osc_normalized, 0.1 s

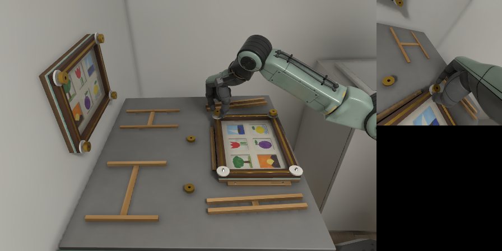R 694 214 837, 2 -1 -100, 97 -23 3, 16, tips 18 31 149, 24 78 150, 8 54 84, -14 50 75. Base. Camera 186 765 1306, 63 -52 -58, -66 -75 -4

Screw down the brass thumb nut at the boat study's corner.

[0.000, 0.000, 0.000, 0.000, 0.000, 0.000, 0.90, -0.024, 0.021, 0.000, 0.023, -0.017, 0.001, 0.000, 0.000, 0.000, 0.000, 0.000, 0.000, 0.000, 0.000, 0.000]
